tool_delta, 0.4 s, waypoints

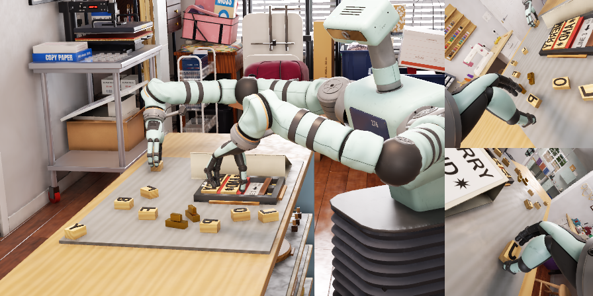R -208 581 2049, 0 100 0, -14 0 -99, 46, tips 13 9 105, 18 68 106, 4 68 106. L -3 496 1536, 0 100 0, 83 0 -56, 53, tips 13 -7 105, 18 -72 106, 3 -72 106. Base. Camera 617, -1 26 97, 100 3 0

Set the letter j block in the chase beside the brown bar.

R500500505500500500477t500506500i500491500m500492500 L500500500500500500501t500500500i500500500m500500500 B500500500
